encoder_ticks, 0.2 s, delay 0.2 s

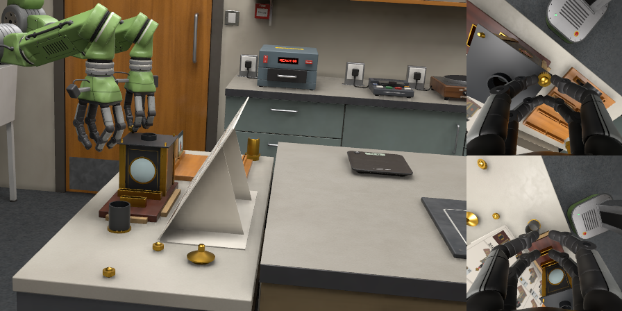R joints 23 -21 88 42 126 140 -52, 458 -354 200, 0 0 -100, -91 42 0, 14, tips 18 -15 147, 18 15 147, -18 14 146, -18 -15 147. L joints -29 -10 76 40 50 -134 23, 468 -20 172, 0 0 -100, -56 83 0, 18, tips 19 17 146, 18 -17 146, -18 -6 142, -18 5 143. Torso joints 811. Base. Camera 863 -1707 543, -8 97 -25, 99 9 6
2305,1804,3049,2530,3481,3642,1459,14,18,-15,147,18,15,147,-18,14,146,-18,-15,147,1715,1937,2907,2504,2616,523,2310,18,19,17,146,18,-17,146,-18,-6,142,-18,5,143,811,0,0,2048

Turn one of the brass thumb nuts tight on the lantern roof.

2305,1804,3049,2530,3481,3642,1459,14,18,-15,147,18,15,147,-18,15,147,-18,-15,147,1695,1995,2809,2568,2649,474,1767,3,19,2,140,18,4,137,-18,4,138,-18,-4,138,811,0,0,2048
